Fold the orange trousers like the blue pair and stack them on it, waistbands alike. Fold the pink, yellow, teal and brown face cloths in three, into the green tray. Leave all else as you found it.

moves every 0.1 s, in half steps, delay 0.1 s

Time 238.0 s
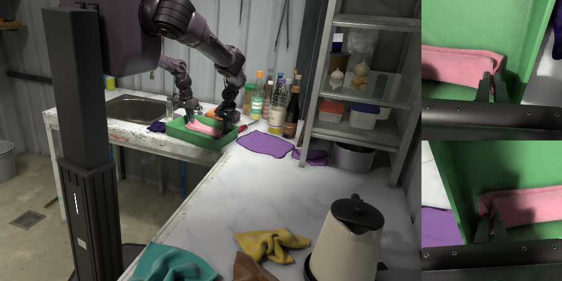C525 R524661622497598521417486554005e515558543 L480661652521598505420514558006e409559614

R498512496 L495514496502500501500
hold
hold
hold
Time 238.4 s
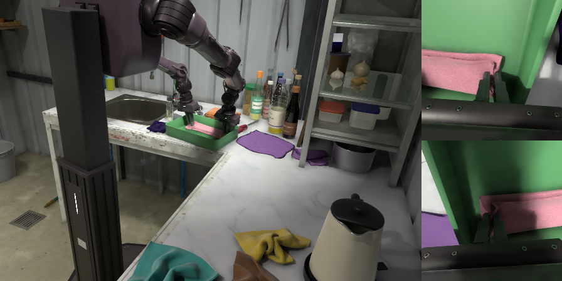C525 R524664622497598521417486554005e514559544 L480664653520598505419514558006e411560612

R498498496
L495496496
L495496494
L495496494
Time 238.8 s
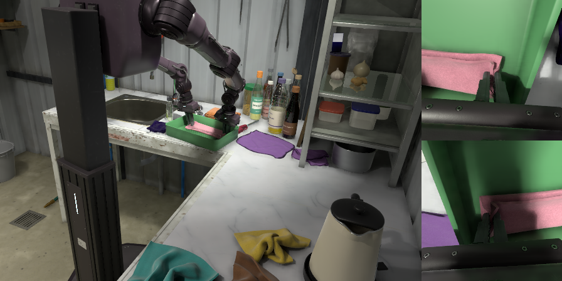C525 R525664623497598521417486554005e513559544 L480664652520598505419514558006e410560613

hold
hold
hold
R496496495500500500518 L497496498500500500518
hold
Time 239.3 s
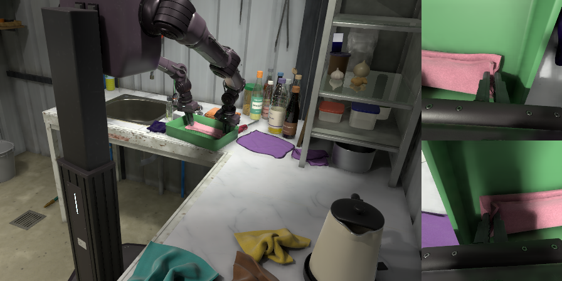C525 R524664623497598521417486554005e514559544 L480664652520598505419514558006e410560613

hold
hold
hold
hold
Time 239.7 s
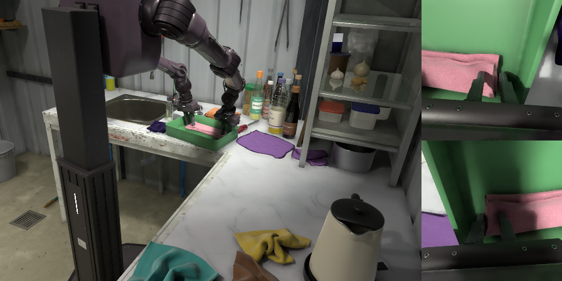C525 R524664622497598521417486554023e514559544 L480664652520598505419514558024e410560613

hold
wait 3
R498496493
R496494492
hold
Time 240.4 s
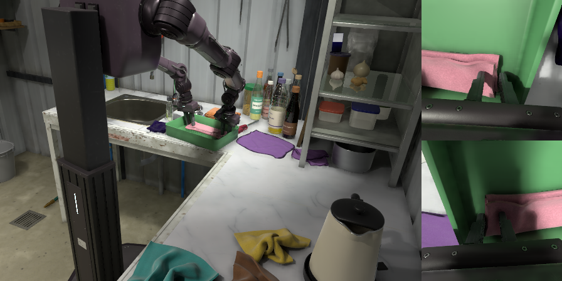C525 R524664622497598520417486554023e515559543 L480664652520598505419514558024e410560613

hold
hold
R498490496498500499500 L494488498502498501500
R501482496498502496500 L492480497503498502500
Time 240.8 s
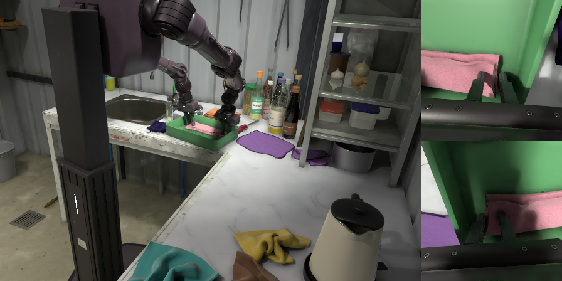C525 R524664622497598520417487554023e515559543 L480664652520598505419513558024e409560613

R502478494498502496500 L493478499503500502500
R502476491498500496500 L493478499502500504500
R499470492498500496500 L494470495502500504500
R497464490 L495462494503500502500
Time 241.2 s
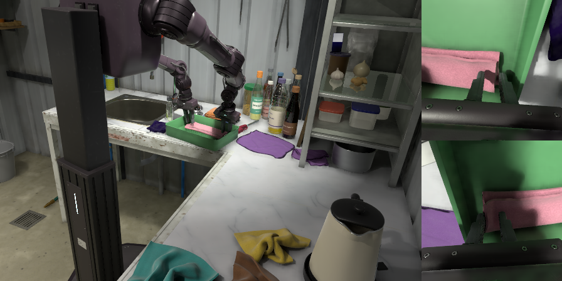C525 R525659621501598519417490554023e519557540 L479659653517598507419510557024e406558616

R496458492497500498500 L492458494502498504500
R495456491496502495500 L492456491502498504500
R488446483496502495500 L488448483504500505500
R484442475495500494500 L483442477505500506500
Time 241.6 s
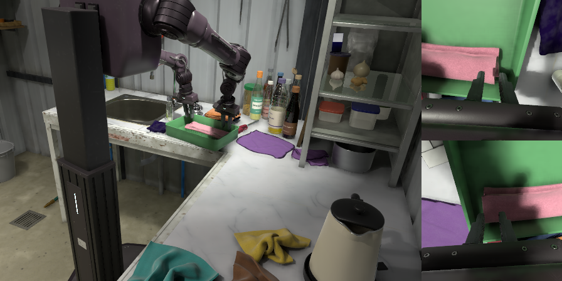C525 R524650620504599517417494556023e524554537 L477650651514599509418507557024e400556620

R489460481 L489460481
R495486491 L495486491
hold
L500500500
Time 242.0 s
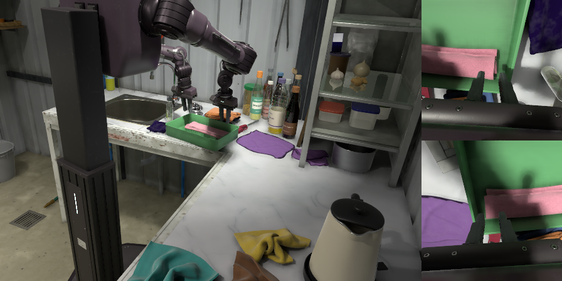C525 R522643617506599515417497555023e526553535 L476644648512599511418504557024e398555621

hold
hold
hold
R498498499 L500498497
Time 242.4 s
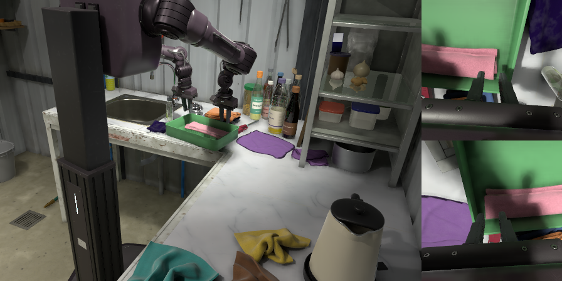C525 R522644617506599515417497555023e526553535 L476644649512599511418504557024e398555621

hold
hold
hold
hold
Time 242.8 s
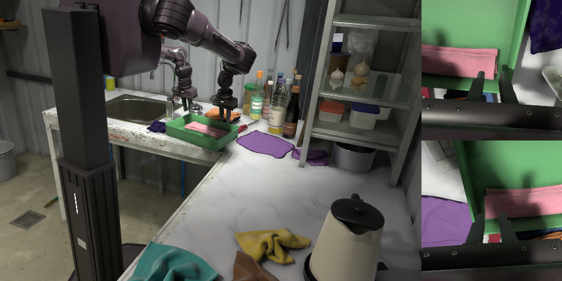C525 R522644617506599515417497555023e526553536 L476644649512599511418504557024e398555621

R491496495502516504514 L495496496500498500514
R483494492504532505500 L494492495
R482492491504536505500 L494492495501498498500
R482492491502536507500 L495492496
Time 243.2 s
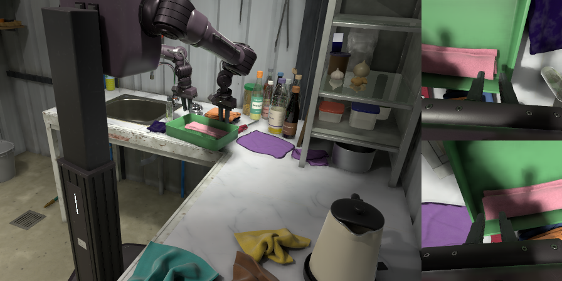C525 R520643617506599516426493567023e526554534 L476643648512599511417504556024e397555621

R481494493502538507500 L492492497501498498500
R482494494502536507500 L492492497501498498500
R481494493502536507500 L494494495501498498500
R482492494504536505500 L495494496500498497500
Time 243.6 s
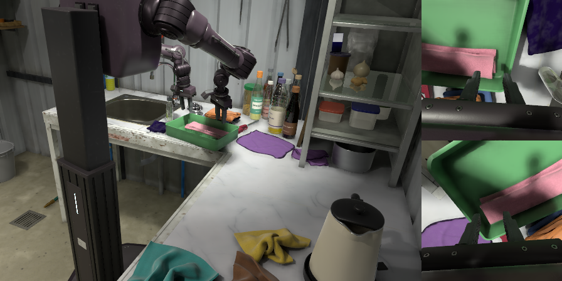C525 R516642615505599516449489585037e526557532 L474642648513598512417504555038e394555622

R482492494505536506500 L495492496500498497500
R483492492504536508500 L494492495501498498500
R481492493502536507500 L494494495
R481494493502536507500 L494494495501498498500
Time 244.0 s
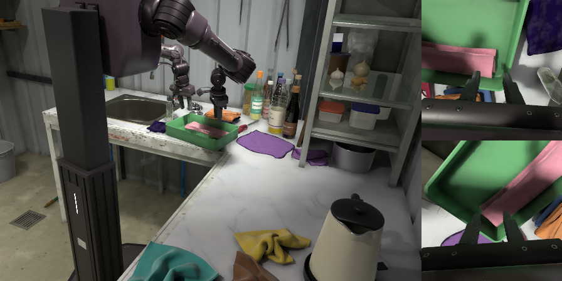C525 R513640614504598517475484596037e525560530 L473640647515598513416505554038e392555622

R481492495502536507500 L492492497
R482494494502536507500 L492492497501498498500
R482492494504536505500 L495492496
R483494492504536505500 L495492496500498497500
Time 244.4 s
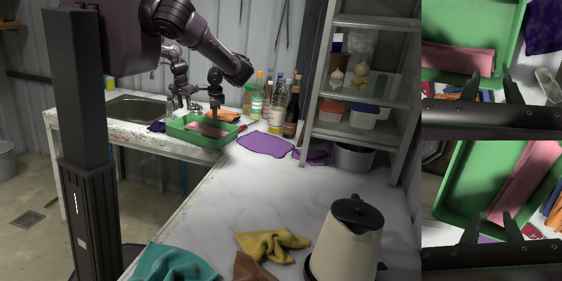C525 R509639613504598518504482598037e524563528 L472639647515598514415506552038e390555623

R483492492504536505500 L495492496
R481492493502534507500 L494494495501498498500
R481494493504534508500 L494492495
R482494494504536508500 L495492496501498498500
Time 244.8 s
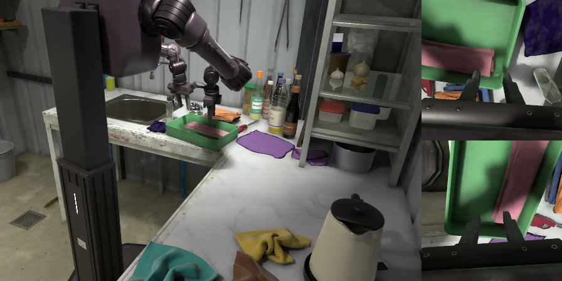C525 R505638612505598519531480593037e522566526 L471638646517598514415507551038e387555623

R483494492502536507500 L495492496
R483492492504536505500 L494494495500498500500
R482492494504536505500 L492494497501496498500
R482492494502536507500 L494492495
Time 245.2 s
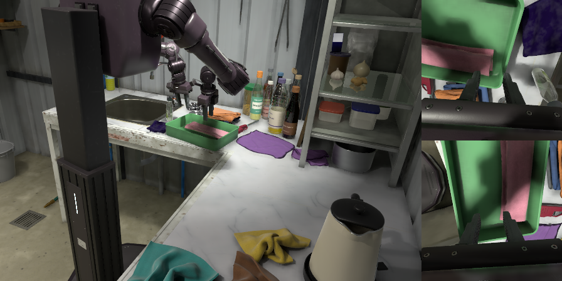C525 R501637611505598521557480580037e520569525 L470637646517597515414507550038e385555623

R482494494502536507500 L494492495
R482492494502536507500 L495494496500498497500
R483492492502536507500 L495494496
R483494492504536505500 L494492495501498498500
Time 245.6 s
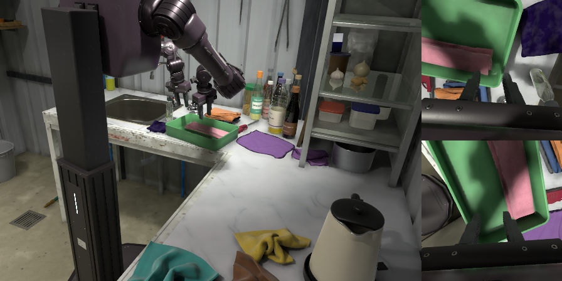C525 R497635610506598521578483560037e517572525 L469636646519597516413509549038e383555623

R482494494504536505500 L495492496
R483492492502536507500 L495492496501498498500
R483492492504536508500 L495492496
R481494493505536506500e492506501 L494492495501498498500
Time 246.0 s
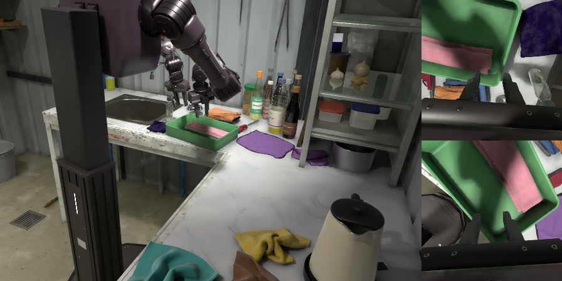C525 R494634609507597521592486535037e513575524 L468634645519597517412509547038e381555624

R483494492504536505500e503492510 L494492495
R485492493502532507500e510484513 L495494496501498498500
R491494495502520504500e510488510
L500498497
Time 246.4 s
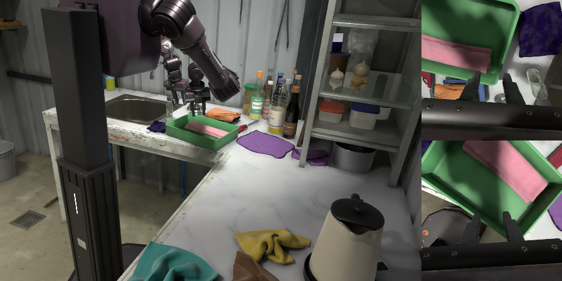C525 R490633608508597522599490511037e514574525 L467633645520596518412510546038e380555624

hold
L500496497
hold
hold
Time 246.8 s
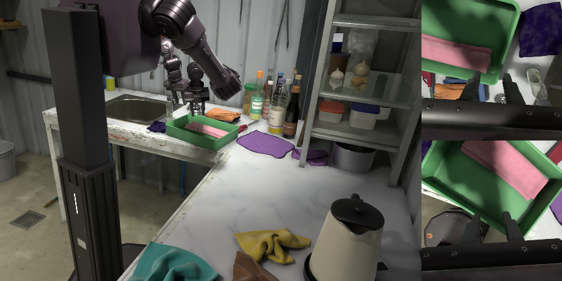C525 R490633608508597522599490509037e515574525 L467633645520596518412510546038e380555624

hold
R501498498
hold
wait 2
B500500498
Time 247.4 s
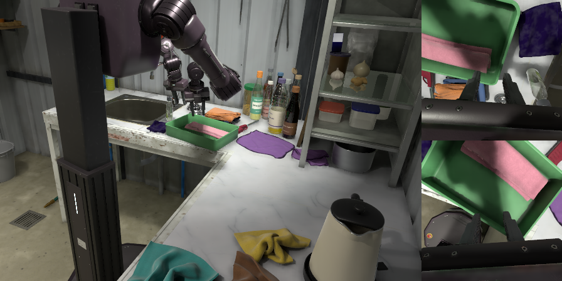C525 R490633608508597522599490510037e515573525 L467633645520596518412510546038e380555624

B500500494
B500500487
B500500480
B500500473
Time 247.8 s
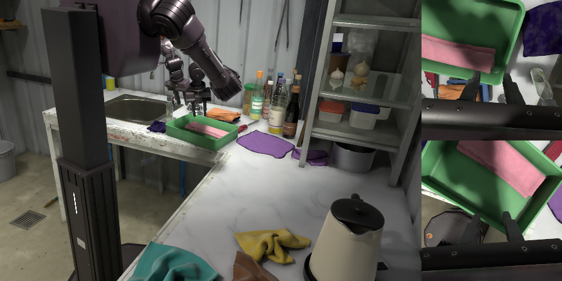C525 R494633605509597522599490506037e515573522 L472633643521596517414510550038e384555625

B500500467
B500500461
B500500455
B500500449
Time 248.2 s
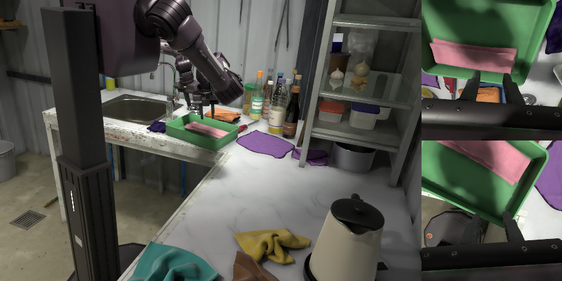C525 R504633596511597520599490494037e516573510 L487633636523596514420510559038e398555628

B500500444
B500500439
B500500434
B500500430
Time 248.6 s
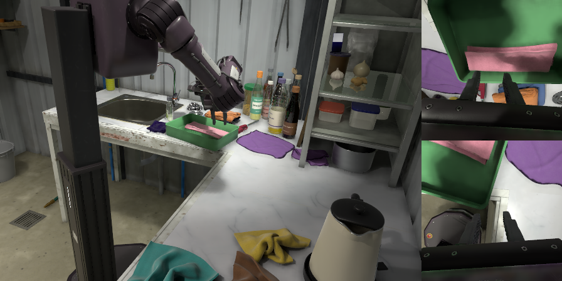C525 R519633578515597518596490476037e513573491 L509633620525596510433510573038e420555630

B500500428
B500500425
B500500421
B500500419
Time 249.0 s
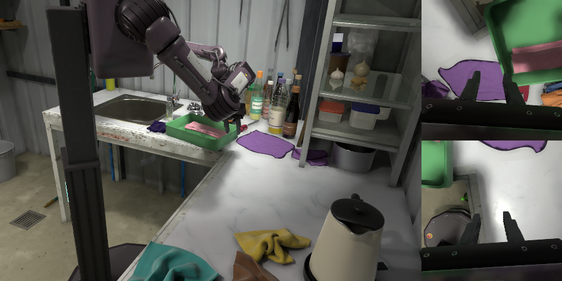C525 R531633552519597514588490454037e506573469 L532633596526596504452510587038e447555626

B500500419
B500500418
B500500418
B500500418
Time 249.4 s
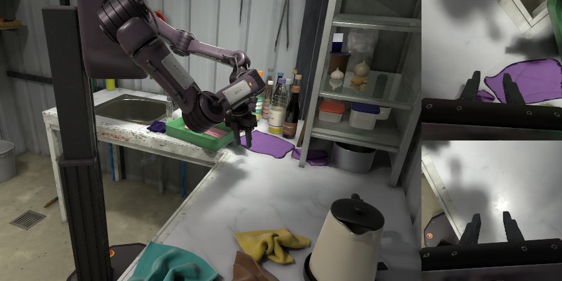C525 R538633522522597509574490433037e492573448 L550633564526596497475510596038e475555614

B500500419
B500500421
B500500423
B500500426
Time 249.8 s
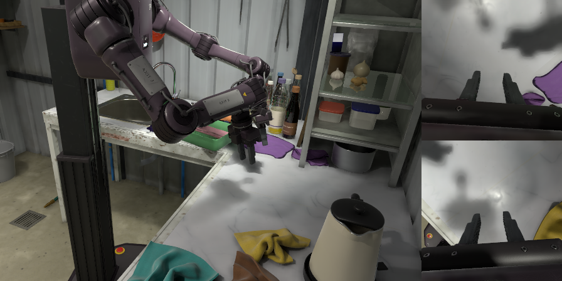C525 R537633492523597503555490417037e475573432 L558633529525596490500510600038e498555597

B500500429
B500500432
B500500436
B500500441
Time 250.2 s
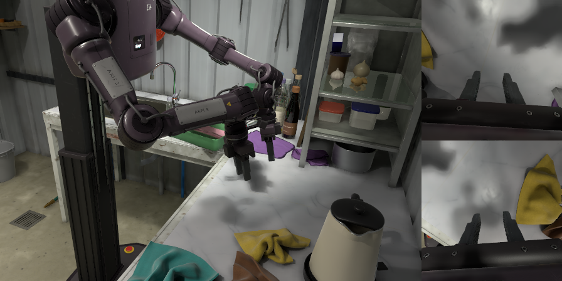C525 R530633467523597498536490407037e456573421 L559633499522596485521510597038e515555578

B500500447
B500500452
B500500457
B500500464
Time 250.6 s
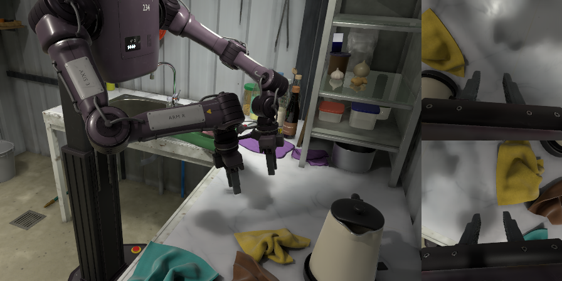C525 R521633450523597495521490403037e442573416 L555633478520596482535510593038e524555562

B500500470
B500500476
B500500483
B500500490
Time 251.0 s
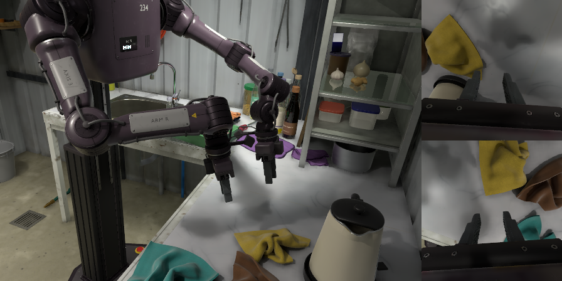C525 R516633442522597493514490402037e435573415 L552633467518596481542510590038e527555554

hold
hold
R500498503 L501498498
R514500505e520486497 L520500480
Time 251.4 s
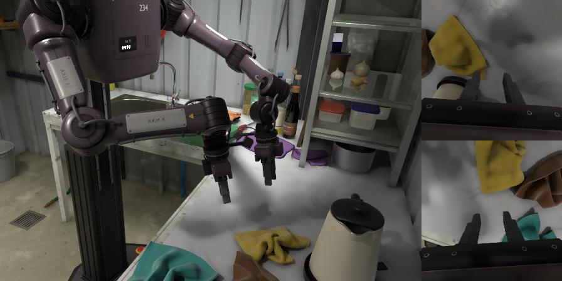C525 R516633442522597493513490401037e434573415 L552633466518596481543510590038e528555553

R529502508500498500500e534476499 L542500459500498500500
R538502509500496500500e538480507 L552502449
R537502511 L554502450500498500500
R536502513500498500500 L551500454500496500500
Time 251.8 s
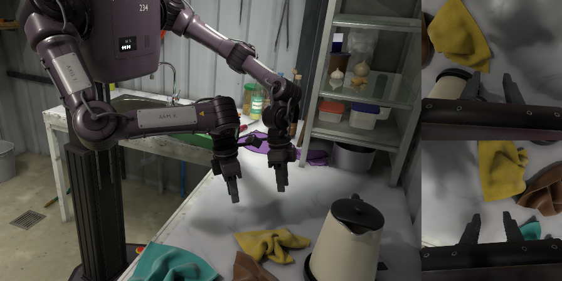C525 R524634444522597493515490402037e442570416 L564634456518597481542510590038e528553540

R536500513 L551498454
R531500512500498500500 L547500455
R530500510501496498500 L545500459500498500500
R521500509 L529498472
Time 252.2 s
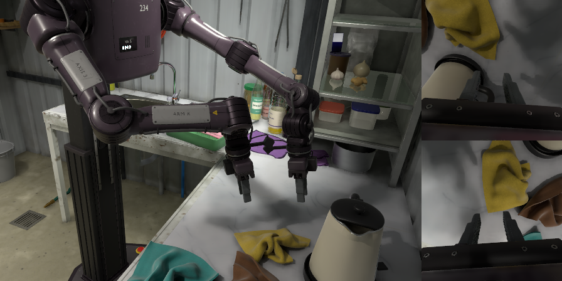C525 R532634447522597494517490402037e448567420 L575635446517597481540510591038e524548521

R506498502498500499500 L510496490500498497500
L498498503
hold
hold
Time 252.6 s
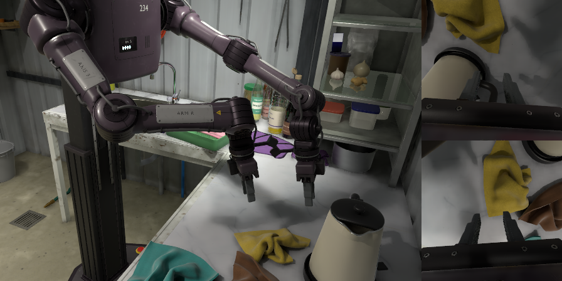C525 R533634447522597493517489402037e449567420 L577635444519596481539510591038e523547518

hold
R498500499
R498500496 L493498499
hold
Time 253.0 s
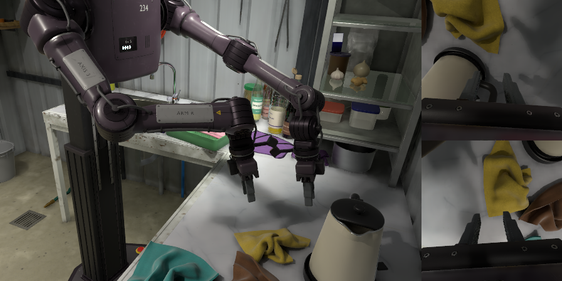C525 R534635447522597493517489402037e449567420 L577635444519596481539510591038e523547517

hold
hold
hold
R497502500 L495502504
R497514500e504512501 L495514504e494514488
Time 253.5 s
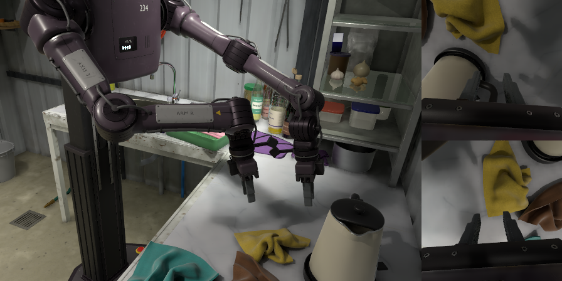C525 R534635447523597493517489402037e448567420 L577635444519596481539510591038e523547517

R497530500e504530501 L495528504e494530488
R497544500e504538501 L496542502e492538484
R499548502e503540502 L499546502e489540481
R497544500e503540502 L498544503e492540484
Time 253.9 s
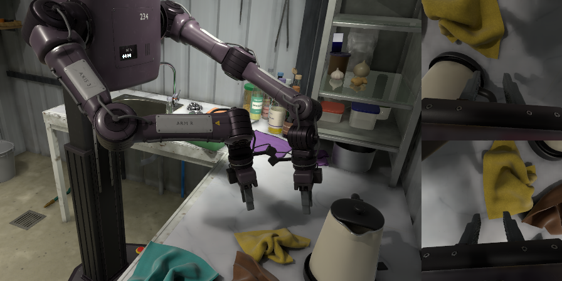C525 R534644447522597493517489402037e448575420 L577644444519596481539510591038e522555516

R497542500e503540502 L494540505e494540488
R497536500e504536501 L495534504e496536489
R497534500e504536501 L495534504e496536489
R497536500e504538501 L496534502e494538488
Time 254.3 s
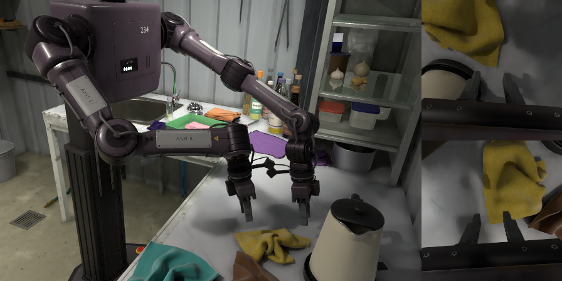C525 R534653447523597493517489402037e448584420 L577654444519596481539510591038e522564516

R497538500e503538502 L495536504e496538489
R497528500e506534502 L495526504e499534494
R499512502e507520501 L496510505e501522496
Re506506502
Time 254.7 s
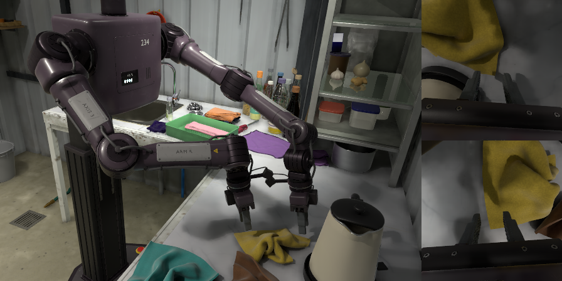C525 R534660447522597493517489402037e449591420 L577660444519597482539510591038e523572517

hold
hold
hold
R494512498 L496510499
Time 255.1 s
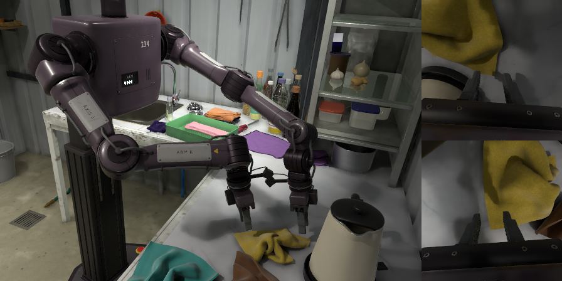C525 R534660447523597493517489402037e449592420 L577660445519596481539510591038e523572518

R492524497 L498522499
R491528495502500501500 L498528499
R492524497 L498524499
R493516499 L496514502
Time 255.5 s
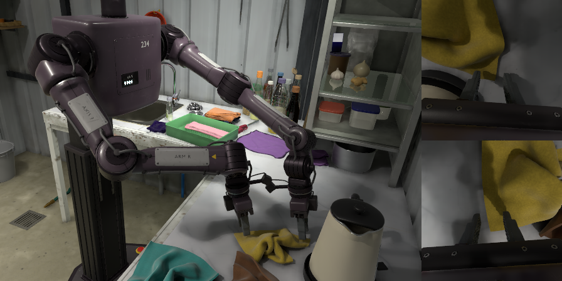C525 R533665446522597494517490402037e447593420 L577666443518597482539510591038e519572510

hold
L494496505500500500500
hold
hold
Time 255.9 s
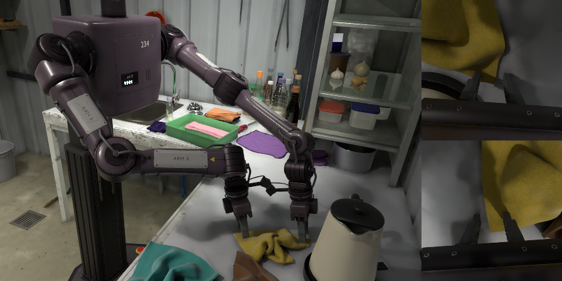C525 R532666446522597494517490402037e447593420 L578667443518597482539510591038e516571507

R498506499 L494500508498500496500
R497514500 L491506511496500492500
L489508514
hold
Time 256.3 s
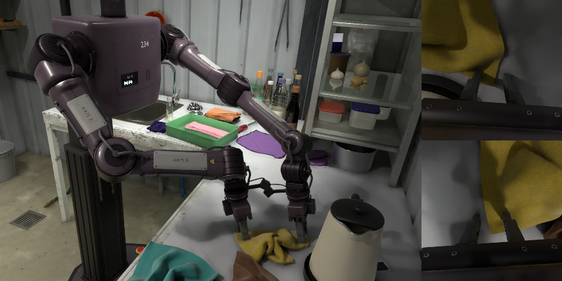C525 R532668446522597494517490402038e447593420 L577668444522596480540510591038e521575516

hold
hold
R498502499500500500497 L495500504500500500497
L493500502
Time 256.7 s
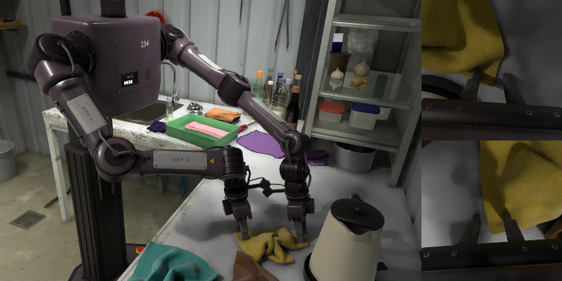C525 R532668446522597494517490402038e447593420 L577668444522595480540510591038e521575517

hold
hold
hold
R497502500501500498497 L494500501500500503497
